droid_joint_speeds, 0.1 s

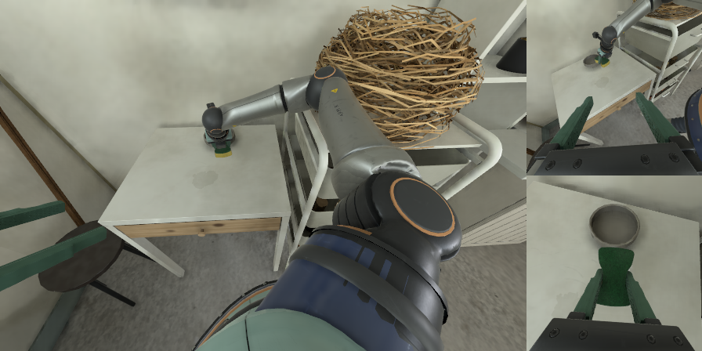R joints 102 49 -119 91 -120 64 88, 586 -367 89, 48 -32 -81, -56 -83 0, 40. L joints 54 33 -24 131 -97 86 2, 372 33 299, 28 -78 -55, -96 -28 -8, 80. Torso joints 258. Camera 92 -59 527, 45 -50 -74, -75 -67 0

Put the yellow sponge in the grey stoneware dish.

[-0.24, -0.15, 0.10, -0.87, 0.12, -0.64, -0.78, 0.53, 0.00, 0.00, 0.00, 0.00, 0.00, 0.00, 0.00, 0.00, 0.000]
